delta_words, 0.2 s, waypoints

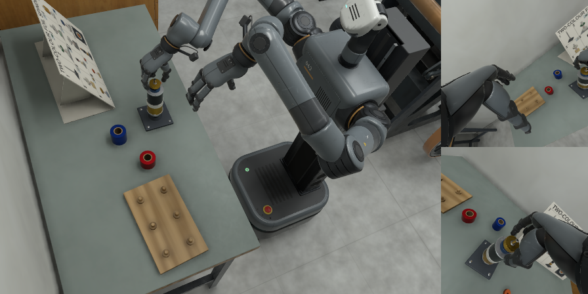R -75 1071 857, 1 100 0, -88 1 -48, 30, tips 17 15 123, 26 78 125, 6 44 75, -13 40 67. L 92 822 642, 0 100 0, 91 0 41, 96, tips 17 13 122, 29 -106 123, 6 -107 125, -18 -107 121. Base. Camera 2058, 12 86 50, 99 -14 0

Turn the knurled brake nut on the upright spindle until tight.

R left 2 near 1 tipnear 1 ccw 22 close 1t500500500i500500500m500500500r500500500 L right 0 B500500500
